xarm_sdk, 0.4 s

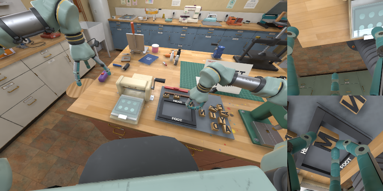R 410 -322 80, 0 1 -100, -94 34 0, 30, tips 0 -49 146, 9 5 146, -8 6 147. L 531 216 264, 0 0 -100, 0 -100 0, 142, tips 0 82 147, 71 -41 147, -71 -41 147. Base. Camera 104 -8 557, 66 -6 -75, -9 -100 0
right.set_servo_cartesian([409.7, -321.8, 79.5, 180.0, 0.3, -110.0])
right.set_gripper_position(180)
right.move_thumb(0.0, -48.5, 145.8)
right.move_index(9.1, 5.4, 146.4)
right.move_middle(-8.3, 5.6, 146.6)
left.set_servo_cartesian([531.0, 216.4, 263.8, -180.0, 0.1, 0.0])
left.set_gripper_position(850)
left.move_thumb(0.0, 82.0, 146.6)
left.move_index(71.1, -41.0, 146.5)
left.move_middle(-71.1, -41.0, 146.5)
base.move(0.0, 0.0, 0.0)

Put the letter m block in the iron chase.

right.set_servo_cartesian([409.8, -321.9, 55.8, 179.1, -0.4, -111.0])
right.set_gripper_position(92)
right.move_thumb(0.0, -41.0, 145.2)
right.move_index(9.5, 2.6, 146.0)
right.move_middle(-8.6, 1.9, 146.1)
left.set_servo_cartesian([531.3, 216.7, 263.6, -180.0, 0.2, 0.0])
base.move(-0.1, -0.1, 0.0)
